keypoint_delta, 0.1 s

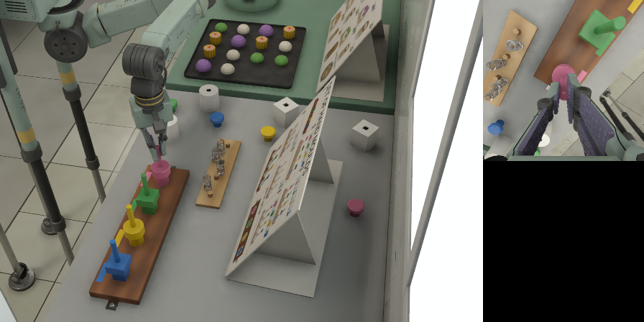R -219 954 1043, 0 100 0, -94 0 -34, 9. Base. Camera 1081, -2 69 72, 100 2 0

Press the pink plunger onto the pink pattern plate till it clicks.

R500501500538500514462500486
